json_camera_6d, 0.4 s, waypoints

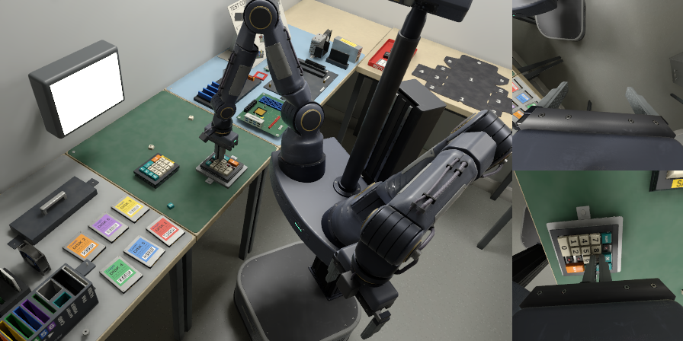R -130 -50 1439, -12 69 71, -84 -45 30, 5. L 175 251 763, -11 69 71, 42 68 -60, 110. Base. Camera 1054, 11 -69 -71
{"right": {"position": [-0.130, -0.050, 1.439], "rotation": [-0.527, 0.563, -0.636, -0.841, -0.451, 0.298], "gripper": 0.005}, "left": {"position": [0.175, 0.251, 0.763], "rotation": [0.900, -0.233, 0.369, 0.422, 0.684, -0.596], "gripper": 0.110}, "base": [0.000, 0.000, 0.000]}

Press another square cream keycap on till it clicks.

{"right": {"position": [-0.130, -0.060, 1.433], "rotation": [-0.505, 0.576, -0.642, -0.855, -0.434, 0.283], "gripper": 0.030}, "left": {"position": [0.174, 0.250, 0.763], "rotation": [0.900, -0.234, 0.369, 0.422, 0.683, -0.596], "gripper": 0.110}, "base": [0.000, 0.000, 0.000]}
